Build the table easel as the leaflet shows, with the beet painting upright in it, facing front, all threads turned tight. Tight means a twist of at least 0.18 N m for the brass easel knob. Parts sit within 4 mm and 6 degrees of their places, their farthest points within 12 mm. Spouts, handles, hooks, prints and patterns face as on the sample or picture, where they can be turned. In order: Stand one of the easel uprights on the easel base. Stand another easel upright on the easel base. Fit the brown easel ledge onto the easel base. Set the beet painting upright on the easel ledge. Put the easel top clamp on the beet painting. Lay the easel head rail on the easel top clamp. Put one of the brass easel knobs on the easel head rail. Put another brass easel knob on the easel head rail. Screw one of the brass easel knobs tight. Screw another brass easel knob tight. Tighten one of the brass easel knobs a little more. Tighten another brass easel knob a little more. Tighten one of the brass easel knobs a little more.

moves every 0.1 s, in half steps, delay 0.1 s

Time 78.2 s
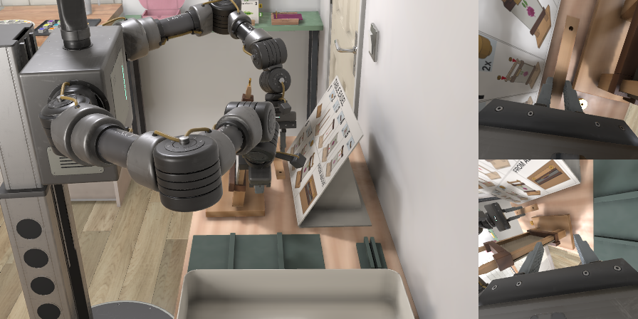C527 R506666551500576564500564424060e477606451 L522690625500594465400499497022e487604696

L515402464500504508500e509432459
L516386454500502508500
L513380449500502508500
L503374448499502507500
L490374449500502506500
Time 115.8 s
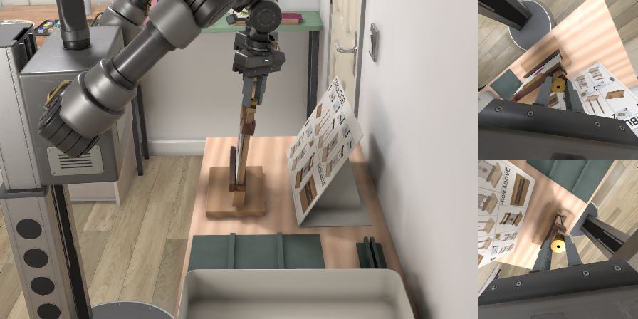C527 R504632578485599500420488442025e483554522 L504632620486599499581512558026e465544663

R500500500494538500500e490488502 L500500500496538499497e500498497
R499500501493542499500 L500500500496542499500e504504501
R499500501490568499500 L501500501490568499500
R501500501487598499500e503502497 L501500501487598499500e499498499
R503500500484612499500e497496497 L500500500484614499500e500500500
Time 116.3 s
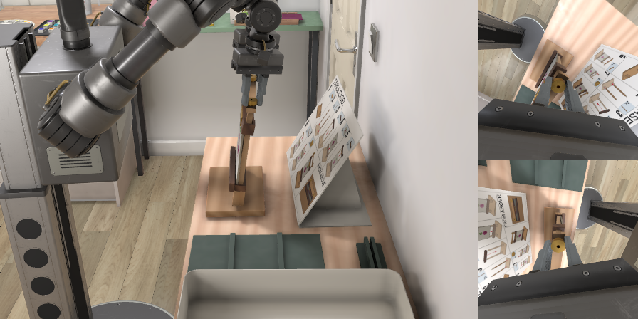C527 R504632578485599500402485489025e483553522 L504632620486599499598514511026e465544663

R500500500483616498500e497498500 L500500500484616499500e500500500
R500500500482616499500e501502499 L500500500484616499500
R500500500484608499500e500500500 L500500500484608499500
R501500499490572499500 L500500500490572499500
R501500499496526499510 L500500500497526500510
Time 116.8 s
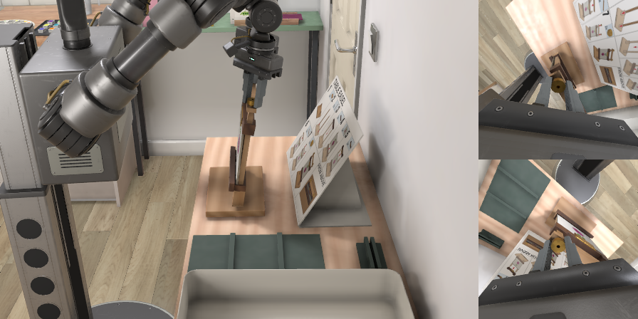C527 R504632578485599500438491578025e483553522 L504632620486599499562508422026e463542661

R500500500504462498508 L500500500506462500508
R500500500513412498500e483482503 L500500500513412501500
R500500500517390500500 L500500500516390501500
R500500500517386500500 L500500500517384500500
R500500500517384500500e478478509 L500500500517384500500
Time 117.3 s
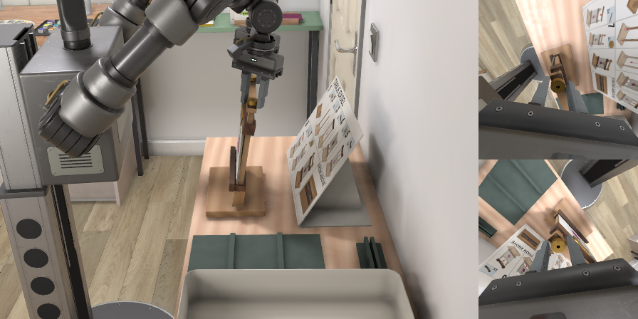C527 R504632578485599500406486532033e480550523 L504632620486599499594513468034e466546664

R500500500517384500500 L500500500517386500500
R500500500517386500500 L499500501516386501500
R500498500517386500500 L500500500516384501500
R500498500517384500500e475478512 L500500500517384500500
R500500500517384500500 L500500500517384500500
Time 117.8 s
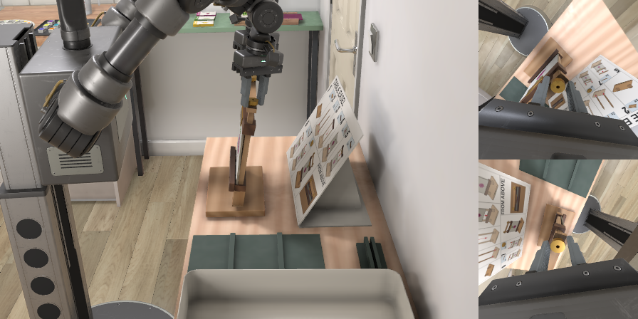C527 R504632578485599500420488441033e476546525 L505632620486599499580512559034e470550667

R499500499517384500500 L499498499516384501500e506506503
R499500499517386500500e487490507 L499500499516386501500e500498497
R500498500517386500500e496496502 L499500499516386501500e498496496
R500500500517386500500 L500500500517384500500e500500500
R500500500517386500500e500500500 L501500501516386501500e503504500
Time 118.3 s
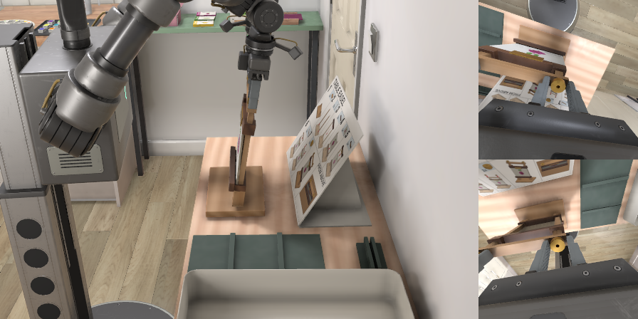C527 R504632578486599500524503403033e471542527 L504632619486599499476497597034e472551668

R500500500516384501500e504502498 L499500501516386501500e501500499
R500500500516386501500e503502500 L500500500516386501500e501500499
R500500500517386500500e501502499 L499500499516386501500e498498496
R500500500518384501500 L499500499516384501500
R500500500517384502500e499498501 L500500500517384500500e499498499
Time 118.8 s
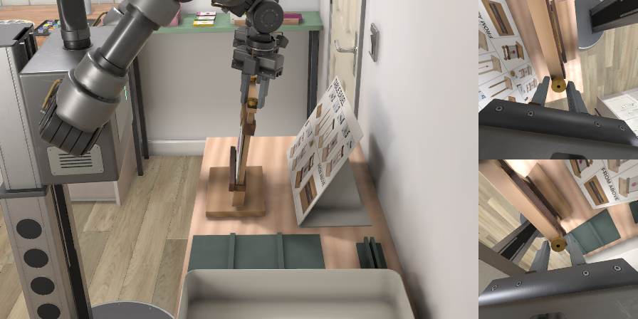C527 R504632578486599500596514474033e471542527 L504632620486599499405487527034e472552668

R499500501517384500500e504500498 L501500501517384500500e500496497
R499500501517386500500e503502497 L500498500516384501500e496494496
R500500497517386500500e500500500 L499500499516384501500
R499498499516384501500e499500501 L499500499516386501500e500500500
R500498500516384501500 L500500500516386501500e501502501
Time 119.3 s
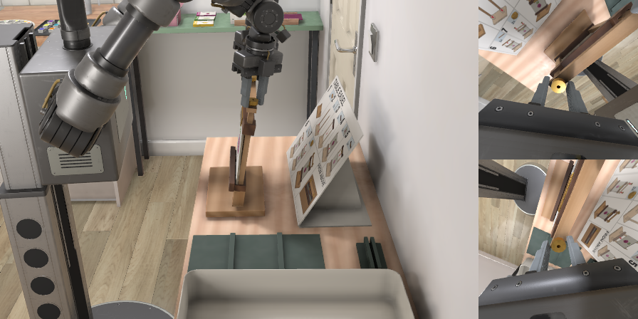C527 R504632578486599500569510572033e471542527 L504632619487599500431491428034e472552668

R500500500516392501500 L499500501516390501500
R500500500511430500500 L499500501510428501500
R500500500506468500500 L500500500504468501500
hold
R500500500500498500500
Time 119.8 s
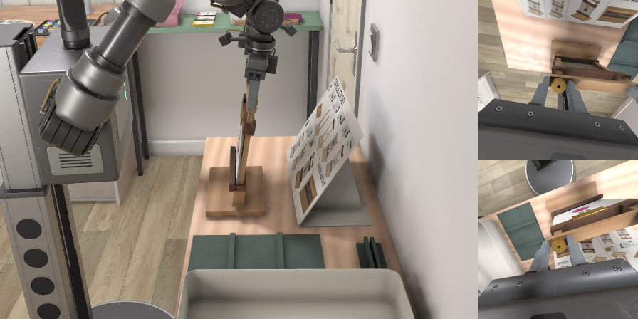C527 R504632578486599500510502599033e469540529 L504632620486599500489498401034e473553668

hold
hold
hold
hold
R500500500494548500489 L500500500493546499489e490488496
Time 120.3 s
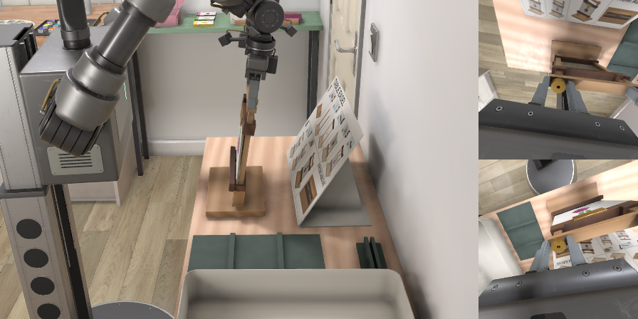C527 R504632578486599500510502599033e469540529 L504632620486599500489498401034e473553668

R500500500486594500500 L500498500487592499500
R499500499483612500500 L494498500484614499500
R499500499483614500500 L492498500484616499500
R499500499483616500500 L490498502484616499500e479478496
R500500500482616499500 L490498502484614499496e477476492
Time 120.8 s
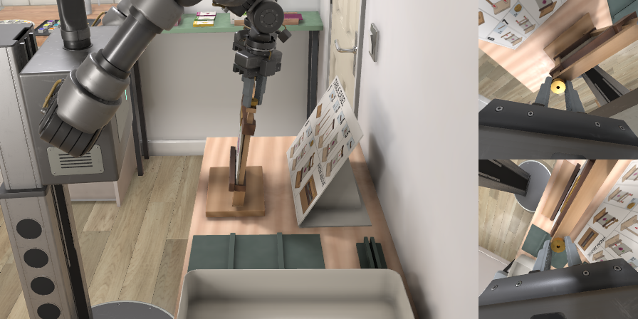C527 R504632578485599500587513548025e474545525 L503632619487599500413488453026e469549667

R501500499482614499500 L493498502484614499500e479478491
R501500499483614498500 L496498502484616502500
R501500499483614498500 L499498501484614502500
R501500499484616499500 L499498501486614500500
R501500499484616499500 L499498501484614499500
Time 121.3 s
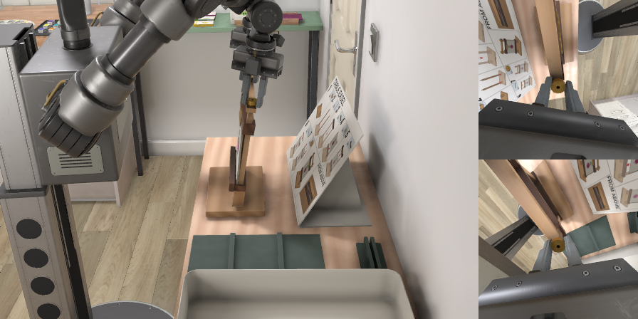C527 R504632578485599500584513447025e480550523 L503632619486599500416488554026e465544664

R499500499482614499500 L499498501484616499500e491492495
R500500500482614499500 L499498501484616499500e500498500
R501500499483614500500e504504498 L499500501484614499500
R501500499483614500500e497496500 L500500500483614500500e500502503
R499500499483614498500e497498500 L499498501483614500500
